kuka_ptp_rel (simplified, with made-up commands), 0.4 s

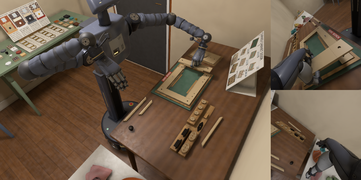R joints -4 110 42 126 102 -81 48, 401 -300 451, 0 0 -100, 100 0 0, 96, tips 15 -12 123, 21 106 124, 4 106 125, -13 107 122, -28 104 102. L joints 60 64 -72 69 119 -76 -95, 500 405 78, 0 0 -100, 0 100 0, 28, tips 16 -18 107, 16 -77 108, 6 -45 63, -10 -42 56, -22 -41 51. Torso joints 768. Base. Camera 919 -704 1052, -49 49 -72, 78 61 -11

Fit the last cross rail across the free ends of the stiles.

L: PTP_REL {A1 -2.44, A2 -1.77, A3 0.12, A4 -2.74, A5 -0.06, A6 1.50, A7 -2.53}
L: GRIP(12.7)
